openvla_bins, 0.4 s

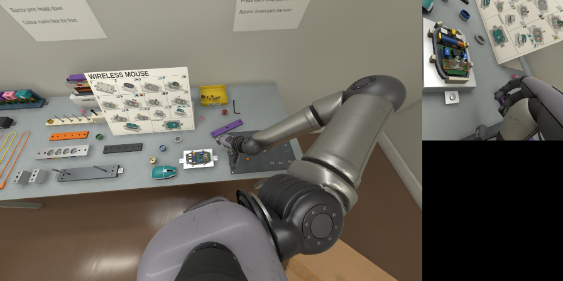R 58 39 691, -3 44 90, -68 -66 30, 29, tips 13 10 91, 13 68 92, 6 37 62, -8 34 55. Base. Head -20 64. Camera 684, 0 -45 -90

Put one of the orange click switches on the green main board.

164 119 134 129 100 75 93 128 128 128 128 128 128 128 128 128 128 128 128 128 128 128 128 128
